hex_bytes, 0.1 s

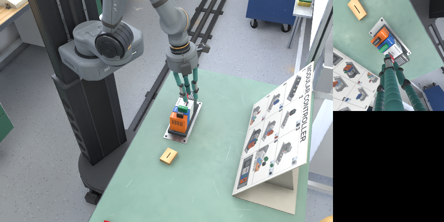R 62 800 813, 17 98 -6, -92 18 35, 28. Camera 934, -2 74 68, 100 3 0

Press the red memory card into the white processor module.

8037F480F7F28007F2FFF
